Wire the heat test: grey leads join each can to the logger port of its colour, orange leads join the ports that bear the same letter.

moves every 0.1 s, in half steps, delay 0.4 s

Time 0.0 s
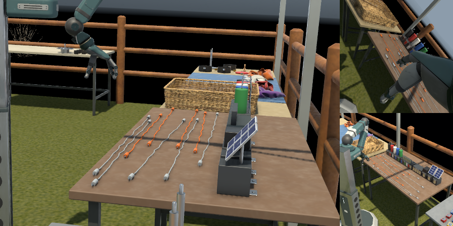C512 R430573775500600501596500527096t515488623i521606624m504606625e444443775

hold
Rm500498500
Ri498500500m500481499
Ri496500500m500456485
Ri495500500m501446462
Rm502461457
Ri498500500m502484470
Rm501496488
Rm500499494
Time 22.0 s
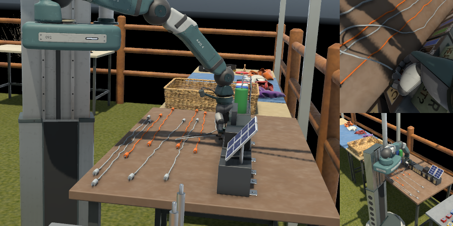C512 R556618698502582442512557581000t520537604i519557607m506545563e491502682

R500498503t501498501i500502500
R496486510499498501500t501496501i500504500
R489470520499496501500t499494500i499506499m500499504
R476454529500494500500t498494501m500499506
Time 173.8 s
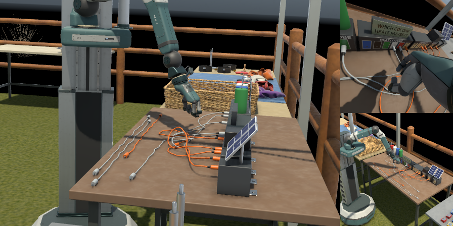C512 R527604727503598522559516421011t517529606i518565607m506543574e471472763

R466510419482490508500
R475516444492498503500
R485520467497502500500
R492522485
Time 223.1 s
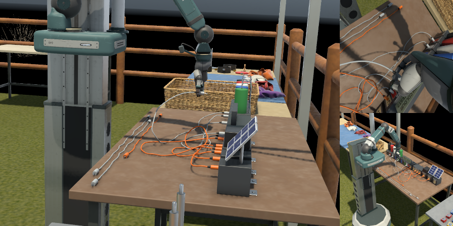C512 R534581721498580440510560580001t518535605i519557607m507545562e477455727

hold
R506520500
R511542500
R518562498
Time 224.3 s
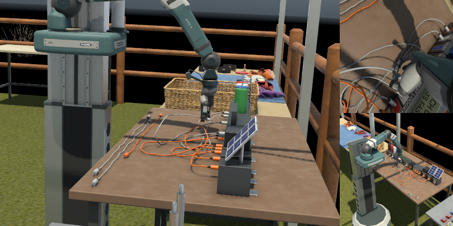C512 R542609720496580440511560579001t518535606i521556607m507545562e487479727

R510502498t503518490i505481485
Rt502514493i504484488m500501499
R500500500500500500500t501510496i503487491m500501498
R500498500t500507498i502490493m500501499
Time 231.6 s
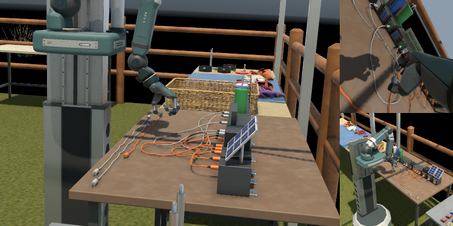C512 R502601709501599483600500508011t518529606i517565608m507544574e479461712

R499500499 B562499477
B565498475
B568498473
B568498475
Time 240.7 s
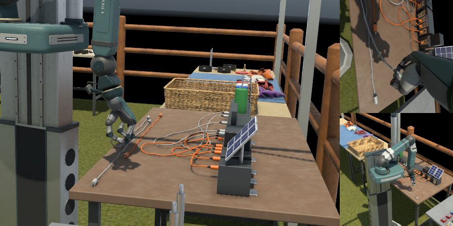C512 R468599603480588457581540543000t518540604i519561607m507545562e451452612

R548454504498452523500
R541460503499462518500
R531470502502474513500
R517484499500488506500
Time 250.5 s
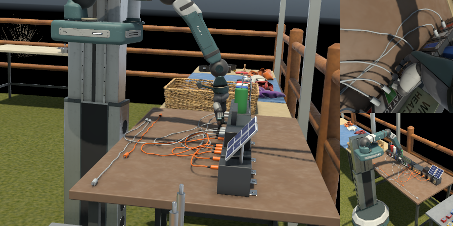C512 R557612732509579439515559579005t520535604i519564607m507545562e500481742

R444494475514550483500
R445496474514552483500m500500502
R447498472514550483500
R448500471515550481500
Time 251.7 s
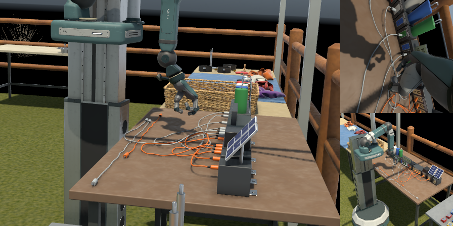C512 R520602723491594468595518526010t518529606i517565607m507543574e493458729

R477500487504514496500
hold
hold
hold
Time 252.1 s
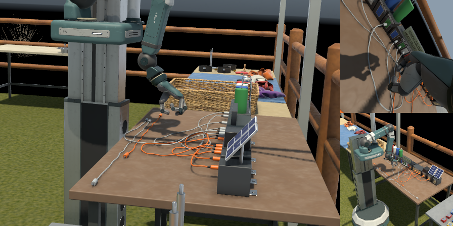C512 R508602717496598482600503494010t518529606i517565607m507543574e492461721

hold
hold
R499500499
hold
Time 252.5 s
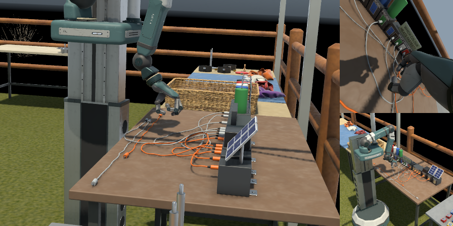C512 R505602715497599484599501488010t518529606i517565607m507543574e492462718

hold
R500500500
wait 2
B504500499
B511500498
B520500497
B528500496
B535500495
B541500494
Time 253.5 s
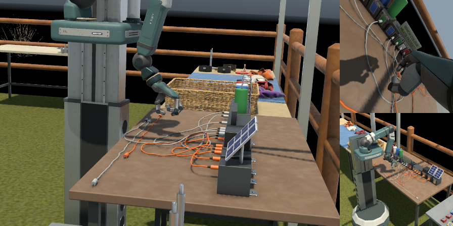C512 R505602715497599484599501488010t518529606i517565607m507543574e492462717

B547500493
B554499492
B559499491
B562499492
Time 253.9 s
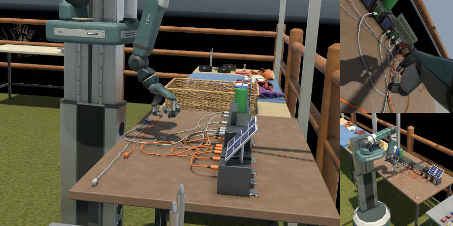C512 R501602703497599484599501487010t518529606i517565607m507543574e488462706

B566499492
R500500500 B568499491
B570499491
B571499491
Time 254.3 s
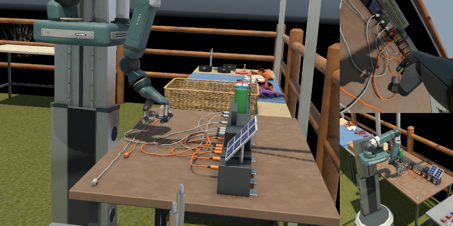C512 R494602678496599484599501484010t518529606i517565607m507543574e481462682

B571500491
B569500491
B566499490
B563499490
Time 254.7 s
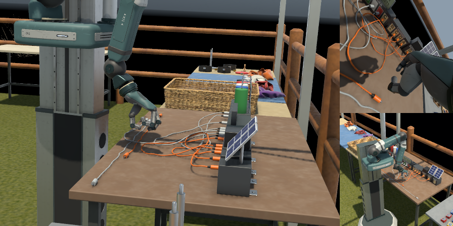C512 R484602647496599484598501481010t518529606i517565607m507543574e471462651

B560500493
B555500494
B549500492
B543500492
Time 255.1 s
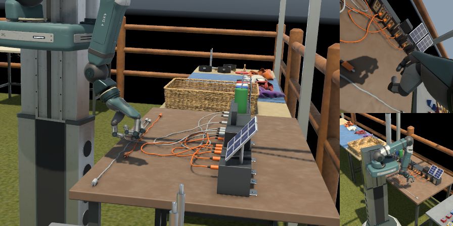C512 R472602616495599484598501478010t518529606i517565607m507543574e459462621

B536500494
B529500496
B522500497
B514500498
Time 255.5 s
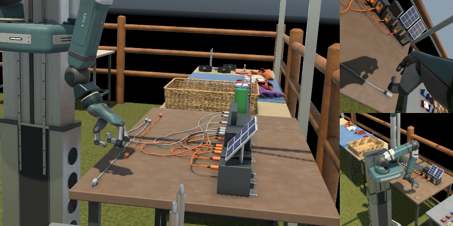C512 R462602592495599485597501476010t518529606i517565607m507543574e450462596

hold
hold
hold
hold
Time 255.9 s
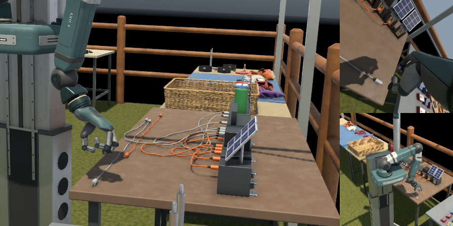C512 R457602578495599485597501475010t518529606i517565607m507543574e444462583

hold
hold
hold
R499514501
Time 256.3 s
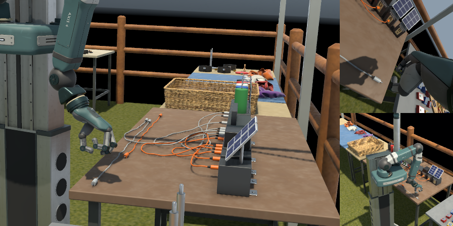C512 R456602577495599484597501475010t518529606i517565607m507543574e444462582

R496532502
R494546503
R494554503
R493552504
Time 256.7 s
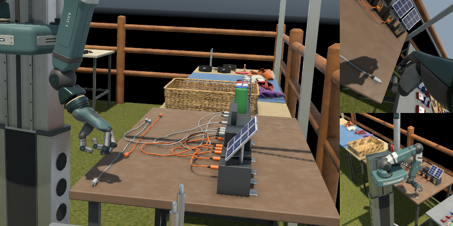C512 R456602577495599484597501475010t518529606i517565607m507543574e444462582

R494544503499500499500
R497530503
R499518501
R499510501
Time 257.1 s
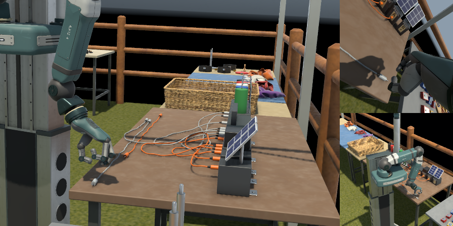C512 R455611577495599485597501475010t518529606i517565607m507543574e446472581

R499506501
hold
hold
R500500500
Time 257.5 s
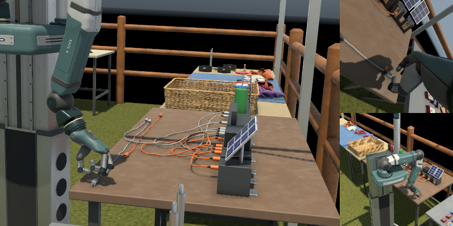C512 R454619578495599484597500475010t518529606i517565607m507543574e447480580

hold
hold
hold
R499500501500500500500
R500500503
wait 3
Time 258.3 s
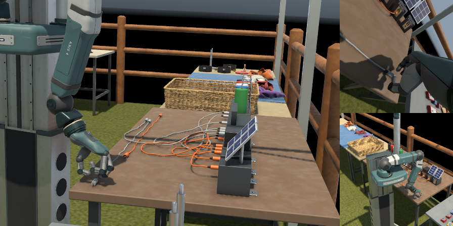C512 R454619578496599484597500475010t518529606i517565607m507543574e447481580

R502506504
R502514510501500499500
R502518510501498499500
R502518510
R503516508500498500500
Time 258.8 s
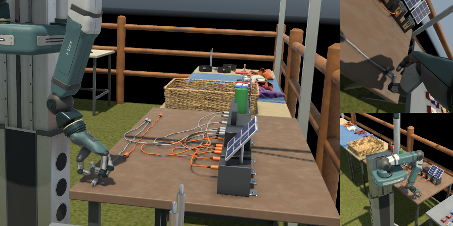C512 R454620578496599484597500475010t518529606i517565607m507543574e447481580

R502512507500498500500
R500508503
hold
Ri500500501
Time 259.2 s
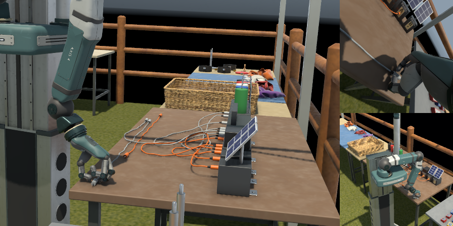C512 R455624580496599485597500476010t518529606i517565607m507543574e448485582

hold
Rt499505501i500496501
Ri500496501
R499504499t500504500i501495500
Ri500495500
R497504500t500501500i500496501
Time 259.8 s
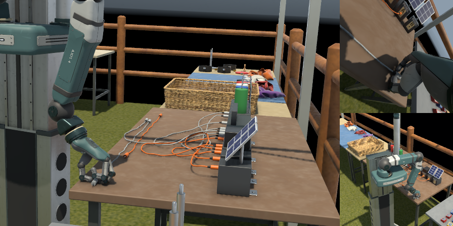C512 R455625581496599485597500477010t518529606i518565607m507543574e449487582

Rt500501498i500497499m499500499
Rt501510494i502490494m500500497
Rt503519488i504483488
Rt503520488i504482488m500500497
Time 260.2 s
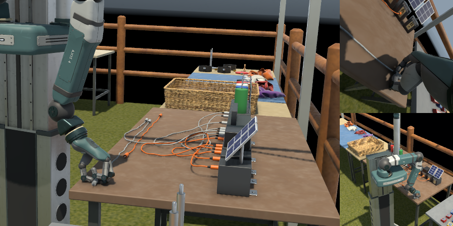C512 R455625581497599485597500477003t518534607i518560607m507543574e449487582

R497498500t503520488i505480487m500500497
R499490501t503519489m500500497
R500474500t502517491i504481488m500500497
R503460500499496504500t502514493i504484490m500500497
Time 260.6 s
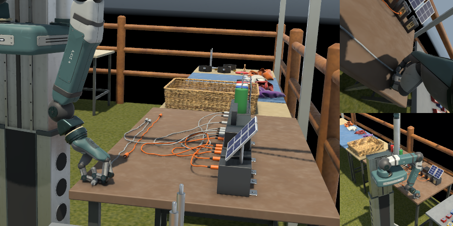C512 R455625581497599485597500477000t518536604i519558606m507543572e449487582

R519446504495482512500t501510496i503487493m500500497
R534436507492468520500t501507497i502490495m500500497
R548438510490460526500m500500497
R557446512488454527500
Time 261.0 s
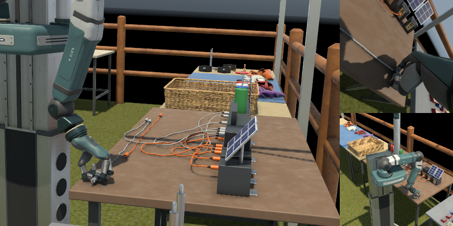C512 R455622581496599485597500477000t518537604i518558607m507543568e449484582

R560454512488452527500m500501498
R561460513490452529500t501509495i502489493
R560462515491452527500t501512494i503487492m500501499
R557462515492452526500t501514492i503485490m500501500
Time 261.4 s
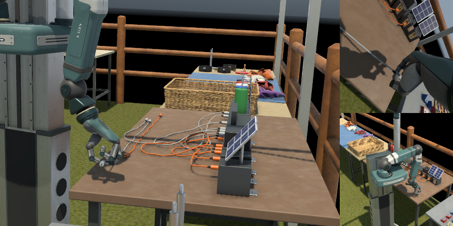C512 R461610582487597477599512497000t518536605i518558607m507543564e448467588

R556462514492450526500t501513493i503485491
R556462514494450527500t501509496i502489494m500501499
R560462515495450526500
R561460513497450524500
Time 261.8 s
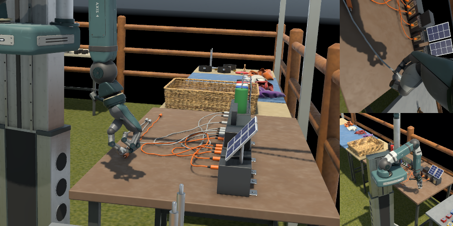C512 R474600584479590463589533531000t518536605i518558607m507545562e446455596

R564456513497450524500t502512495i503487492m500499501
R566454512498452523500t502514493i504485490
R554462509501464517500t502516491i504483488
R537474507500478511500t502518489i504482486
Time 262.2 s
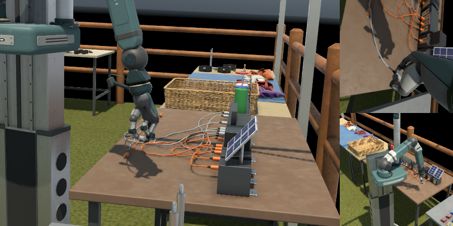C512 R487592586479584450564551558001t518536605i518557607m507546562e446452601

R520486505500490506500t502518490i504482487
Rt501514493i503485490m500501499
Rt501509496i502489493m500501498
Rt501507497i502490494m500501499
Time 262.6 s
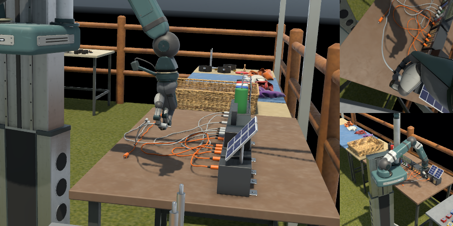C512 R501582589484580443532559574000t518536605i519557607m507545563e448454605

hold
Rt501508497m500499501
hold
hold
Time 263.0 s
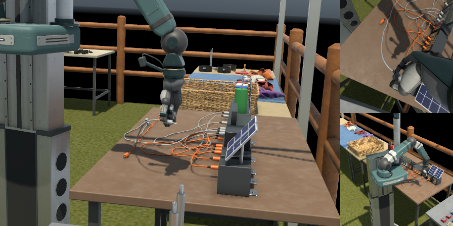C512 R503581589485580442527560576000t518536605i519557607m507546562e449455606

B498500500
B493500502
B486500505
B477500507
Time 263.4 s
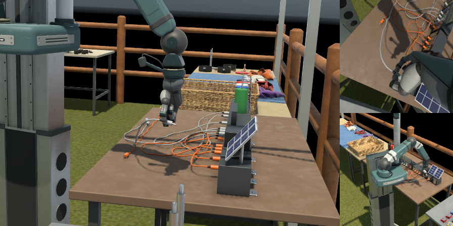C512 R503581589485580442527560576001t518535606i521557607m507545562e449455606

B469500510
B461500512
B455499515
B449499517
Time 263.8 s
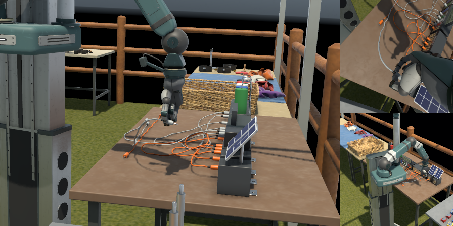C512 R504581592485580442527559576001t518535606i521557607m507545562e450455609

B443499517
B438499517
B435499519
B433499520
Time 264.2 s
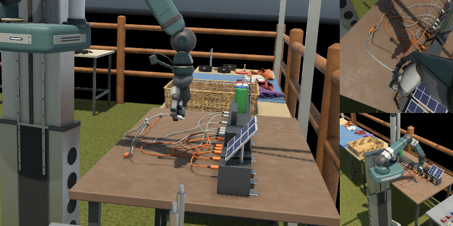C512 R512581612487580442524559577001t518535606i521557607m507545562e457455627

Rt503509496 B431499521
B429498522
B430498522
B431499519
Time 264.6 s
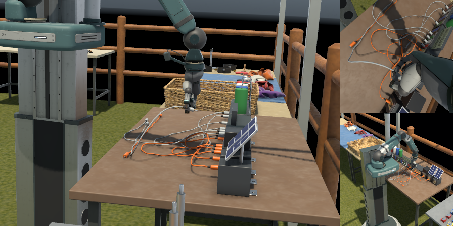C512 R522581644490580441520560578001t518535606i521557607m507545562e466455656

B433499518
B436499520
B440499519
B445499516
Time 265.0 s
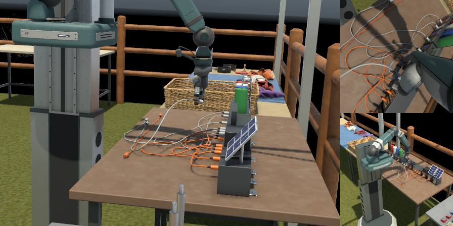C512 R532581683494580440514560579001t519535606i521557607m507545562e475455691

B451499515
B457499513
B464499510
B471500507
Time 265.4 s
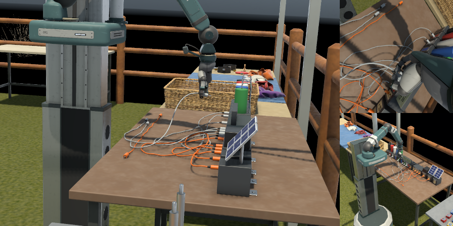C512 R538581718498580440510560580001t519535606i521557607m507545562e481455723

B479500505
B488500504
hold
hold
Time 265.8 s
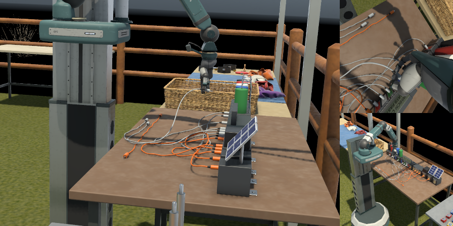C512 R541581743500580440507560580001t519535606i521557607m507545562e484455745

hold
hold
hold
hold
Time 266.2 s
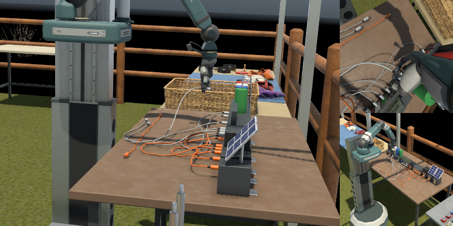C512 R542581751501580440506560580001t519535606i521557607m507545562e485455752

hold
hold
hold
hold
